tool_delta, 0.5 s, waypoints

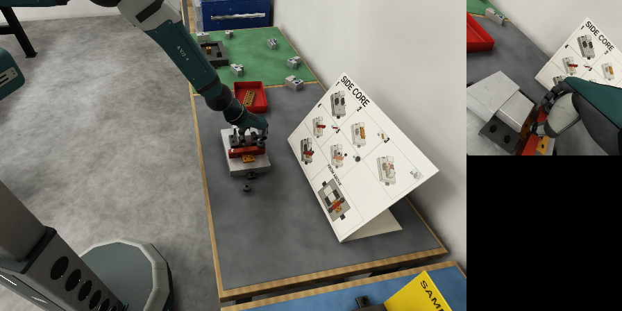R 67 637 680, -1 100 5, 98 0 19, 27, tips 15 16 124, 17 74 125, 6 43 74. Base. Camera 710, 0 72 69, 100 0 0

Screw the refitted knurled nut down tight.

R487522500499491490502t500499500i498504500m500500500 B500500499
